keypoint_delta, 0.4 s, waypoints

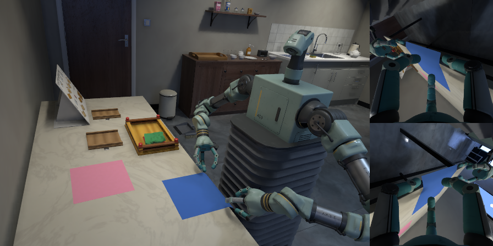R 160 669 954, 12 61 -78, 9 -79 -60, 50, tips 0 -33 147, 28 16 147, -28 16 146. L 255 667 736, -49 61 62, 38 79 -48, 51, tips 0 33 147, 29 -17 146, -29 -16 146. Base. Camera 693, 4 43 90, 100 -9 0

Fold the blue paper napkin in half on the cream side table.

R507521498487502498481493493t500500500i500500500m500500500 L505522507488501491480492489t500500501i500500500m501500501 B500500500
